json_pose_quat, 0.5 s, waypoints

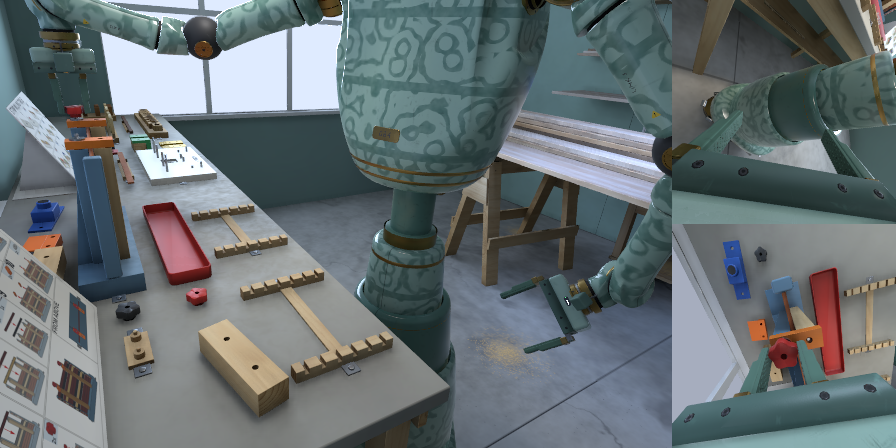R 461 -608 1110, 0 0 -100, -93 37 0, 36. L -7 276 739, 30 -72 -62, -45 -68 58, 110. Base. Camera 814 428 1258, -72 -58 -39, -64 77 4
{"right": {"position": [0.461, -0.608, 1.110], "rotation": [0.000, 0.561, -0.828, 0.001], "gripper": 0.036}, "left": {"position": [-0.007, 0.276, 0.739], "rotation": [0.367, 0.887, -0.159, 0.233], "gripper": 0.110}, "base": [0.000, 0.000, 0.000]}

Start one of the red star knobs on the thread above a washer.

{"right": {"rotation": [0.000, 0.380, -0.925, 0.000], "gripper": 0.001}, "base": [0.000, 0.000, 0.001]}
